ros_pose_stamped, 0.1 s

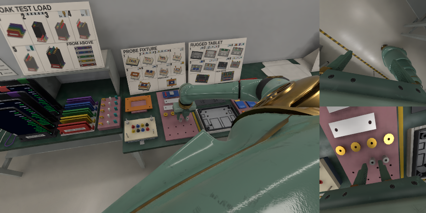R 328 -387 46, 1 0 -100, -48 -88 0, 31. L 322 471 254, 0 0 -100, 0 -100 0, 110. Base. Head -38 53. Camera 97 -45 679, 47 -37 -80, -62 -79 0
right_pose: {position: {x: 0.3283, y: -0.3873, z: 0.0463}, orientation: {x: -0.969, y: 0.247, z: -0.003, w: 0.000}}
right_gripper: {position: 0.0308}
left_pose: {position: {x: 0.3219, y: 0.4707, z: 0.2536}, orientation: {x: -1.000, y: 0.000, z: 0.000, w: 0.000}}
left_gripper: {position: 0.1100}
base: {forward: 0.0000, left: 0.0000, turn_left: 0.000}
head: {pan: -0.664, tilt: 0.933}

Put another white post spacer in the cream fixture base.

right_pose: {position: {x: 0.3286, y: -0.3873, z: 0.0430}, orientation: {x: -0.969, y: 0.247, z: -0.003, w: 0.000}}
left_pose: {position: {x: 0.3218, y: 0.4708, z: 0.2536}, orientation: {x: -1.000, y: 0.000, z: 0.000, w: 0.000}}
head: {pan: -0.662, tilt: 0.933}
